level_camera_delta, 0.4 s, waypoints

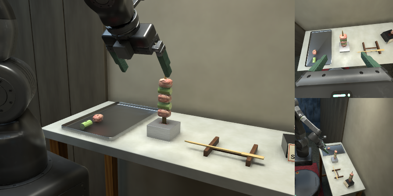R -6 122 696, 32 77 55, 87 0 -50, 110. Camera 332, 0 27 96, 100 0 0

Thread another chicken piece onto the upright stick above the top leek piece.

done
